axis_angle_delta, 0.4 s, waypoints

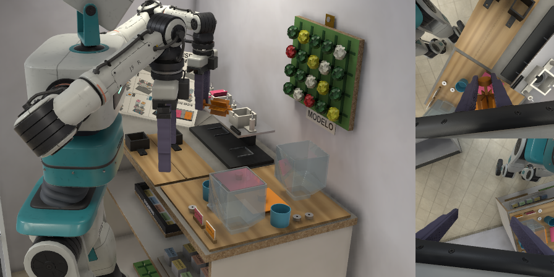R 301 -345 381, 0 0 -100, 0 100 0, 128. L 354 280 256, -1 -1 -100, 39 92 -1, 30. Base. Camera 403 -1470 908, -1 92 -40, 100 2 2

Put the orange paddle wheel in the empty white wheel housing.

right position: 0.0 0.0 0.0
left position: 4.9 7.4 -1.0; rotation: 0.01 0.00 1.00 28.3; gripper: 0.0
base: 0.0 0.0 0.0
